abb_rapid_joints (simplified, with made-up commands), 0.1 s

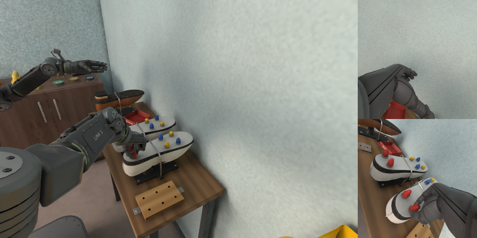R joints 89 79 -109 130 50 -47 48, 433 -257 136, -2 -1 -100, 94 33 -2, 3, tips 12 29 104, 13 52 105, 6 37 53, -8 34 48, -18 34 43. L joints -4 38 5 134 38 -38 95, 497 202 301, 51 -85 -9, -86 -52 2, 81, tips 13 10 103, 18 -89 104, 3 -89 105, -11 -90 102, -24 -88 86. Torso joints 749. Base. Camera 238 -736 592, 53 66 -53, 79 -61 3
T_ROB_R: MoveAbsJ [89.1,78.6,-109.3,130.0,49.9,-47.2,47.7], v10, fine, tool0;
T_ROB_R: g_MoveTo 3.5;
T_ROB_R: Set_thumb [11.6,28.7,103.9];
T_ROB_R: Set_index [12.9,52.2,105.1];
T_ROB_R: Set_middle [5.6,37.4,53.4];
T_ROB_R: Set_ring [-8.1,34.3,47.8];
T_ROB_R: Set_little [-17.9,34.0,43.5];
T_ROB_L: MoveAbsJ [-3.6,38.1,4.5,134.4,38.3,-37.8,95.5], v10, fine, tool0;
T_ROB_L: g_MoveTo 80.6;
T_ROB_L: Set_thumb [12.6,10.3,103.3];
T_ROB_L: Set_index [17.8,-89.0,104.3];
T_ROB_L: Set_middle [3.3,-89.5,105.3];
T_ROB_L: Set_ring [-10.6,-90.1,102.1];
T_ROB_L: Set_little [-23.6,-87.9,85.7];
Set_torso [749.0];
Set_base [0.0,0.0,0.0];

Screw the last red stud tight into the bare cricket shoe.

T_ROB_R: MoveAbsJ [86.7,76.5,-107.6,133.2,39.6,-56.4,67.4], v150, fine, tool0;
T_ROB_R: g_MoveTo 0.0;
T_ROB_R: Set_thumb [13.6,34.2,102.4];
T_ROB_R: Set_index [14.5,45.7,103.6];
T_ROB_R: Set_middle [5.5,37.0,53.6];
T_ROB_R: Set_ring [-8.2,34.1,48.2];
T_ROB_R: Set_little [-17.6,34.1,43.4];
T_ROB_L: MoveAbsJ [-3.7,38.1,4.6,134.4,38.3,-37.8,95.5], v10, fine, tool0;
Set_base [-0.2,0.0,0.0];
